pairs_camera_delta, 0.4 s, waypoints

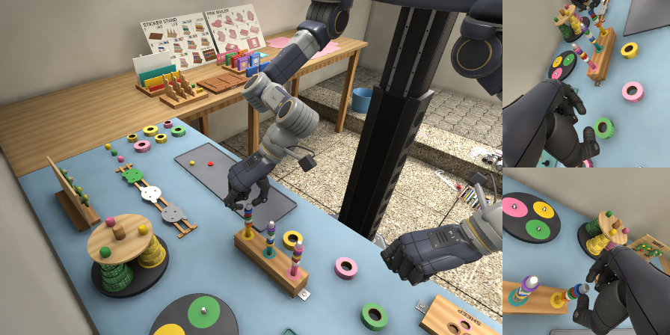R -10 94 692, -3 79 61, -93 21 -31, 10, tips 18 29 107, 18 65 108, 6 43 74, -10 40 66, -21 39 59. L 295 198 562, -3 78 62, 99 9 -7, 11, tips 18 -29 106, 17 -65 108, 7 -44 74, -10 -40 66, -22 -39 60. Base. Camera 1444, 0 -79 -62

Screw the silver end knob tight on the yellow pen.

R: position x=-1 y=+1 z=-2 rotation rx=-0.1 ry=-36.4 rz=-28.8 grip=-1 thumb thumb_x=+0 thumb_y=+0 thumb_z=+0 index index_x=+0 index_y=-1 index_z=+0 middle middle_x=+0 middle_y=+0 middle_z=+0 ring ring_x=+0 ring_y=+0 ring_z=+0 little little_x=+0 little_y=+0 little_z=+0 | L: position x=+0 y=+0 z=+0 grip=+1 thumb thumb_x=+0 thumb_y=+0 thumb_z=+0 index index_x=+1 index_y=+0 index_z=+0 middle middle_x=+0 middle_y=+0 middle_z=+0 ring ring_x=+0 ring_y=+0 ring_z=+0 little little_x=+0 little_y=+0 little_z=+0 | base forward=+0 left=+0 turn_left=+0.0
